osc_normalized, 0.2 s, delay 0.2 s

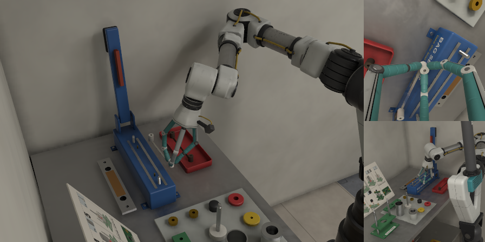R 541 -337 89, 31 -4 -95, 95 -5 31, 12, tips 0 -12 198, 10 6 199, -12 6 199. Base. Camera 916 564 918, -34 -75 -57, -91 42 -1

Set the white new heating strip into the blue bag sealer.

[0.174, 0.056, 0.089, 0.023, 0.035, -0.025, 1.00, 0.000, 0.000, 0.000, 0.000, 0.000, 0.000, 0.000, 0.000, 0.000, 0.000, 0.000, 0.000]
